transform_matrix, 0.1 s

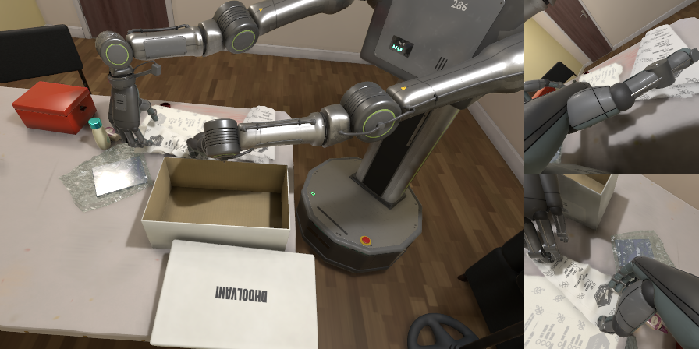R 790 -400 773, -44 -25 -87, 67 55 -49, 62, tips 18 16 148, 25 95 149, 5 95 149, -15 96 145, -33 98 130. L 700 -193 733, 3 -6 -100, 26 96 -5, 83, tips 146 -24 50, 25 -124 148, 5 -125 149, -15 -126 144, -32 -83 130. Camera 997 336 1367, -46 -49 -74, -78 62 7
right matrix: -0.596 0.675 -0.435 0.790 0.800 0.548 -0.246 -0.400 0.072 -0.495 -0.866 0.773; gripper: 0.062; thumb: 0.018 0.016 0.148; index: 0.025 0.095 0.149; middle: 0.005 0.095 0.149; ring: -0.015 0.096 0.145; little: -0.033 0.098 0.130
left matrix: -0.965 0.259 0.028 0.700 0.257 0.965 -0.058 -0.193 -0.042 -0.049 -0.998 0.733; gripper: 0.083; thumb: 0.146 -0.024 0.050; index: 0.025 -0.124 0.148; middle: 0.005 -0.125 0.149; ring: -0.015 -0.126 0.144; little: -0.032 -0.083 0.130

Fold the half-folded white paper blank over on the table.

right matrix: -0.598 0.687 -0.413 0.788 0.798 0.556 -0.232 -0.401 0.070 -0.468 -0.881 0.771; gripper: 0.063; index: 0.025 0.096 0.149; middle: 0.005 0.096 0.149; little: -0.033 0.099 0.130
left matrix: -0.966 0.256 0.027 0.699 0.255 0.966 -0.042 -0.192 -0.037 -0.034 -0.999 0.730; middle: 0.005 -0.124 0.149; ring: -0.015 -0.125 0.145; little: -0.030 -0.083 0.129
